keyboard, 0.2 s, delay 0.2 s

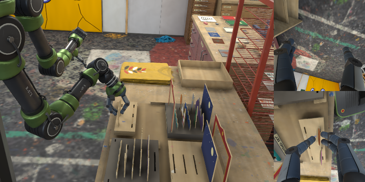R -62 726 1116, 9 100 -1, -100 9 4, 13, tips 0 -19 145, 12 12 147, -12 11 147. L -375 755 1666, 7 97 24, -97 11 -20, 126, tips 0 75 145, 12 -74 147, -12 -74 147. Camera 845, 2 48 88, 100 -4 0

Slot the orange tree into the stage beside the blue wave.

R> x1
